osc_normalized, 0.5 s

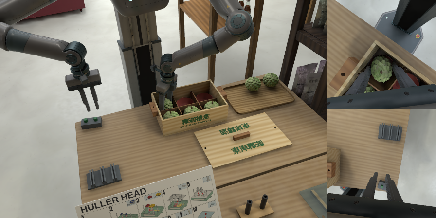R 386 -361 945, 0 1 -100, -10 -100 -1, 26. L 317 -15 772, -10 -9 -99, -63 77 0, 70. Base. Camera 1349 -341 1692, -72 22 -66, 35 93 -8

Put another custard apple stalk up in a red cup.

[0.000, 0.000, 0.000, 0.000, 0.000, 0.000, 0.59, 0.000, 0.003, 0.004, 0.001, 0.002, -0.014, -0.34, 0.000, 0.000, 0.000]
